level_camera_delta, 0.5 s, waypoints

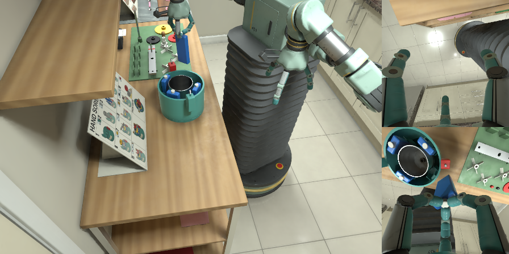R -57 606 1059, 4 100 4, 14 -4 99, 11, tips 0 -14 131, 11 7 131, -11 7 131. L 293 592 696, 0 100 0, -47 0 88, 142, tips 0 82 147, 71 -41 147, -71 -41 147. Base. Camera 1780, -2 75 66, 100 3 0

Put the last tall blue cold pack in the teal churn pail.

R523511441496485504489t500516488i479488479m521488480 L500500500500500500500t500500500i500500500m500500500 B500500500
